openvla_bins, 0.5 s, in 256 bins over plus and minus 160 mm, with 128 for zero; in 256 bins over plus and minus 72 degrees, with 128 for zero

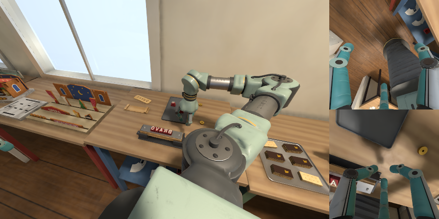R 118 61 672, -1 77 64, 93 24 -28, 32, tips 0 -25 146, 21 12 145, -20 12 145. L -394 128 216, 0 77 63, 46 -56 68, 142, tips 0 82 147, 71 -41 147, -71 -41 147. Base. Head -62 39. Camera 555, 0 -77 -64

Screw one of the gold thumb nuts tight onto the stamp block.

185 121 158 128 54 67 70 128 128 128 128 128 128 128 128 128 128 128 128 128 128 128 255 128 128 128 128 128 128 128 128 128 128 128 128 128 128
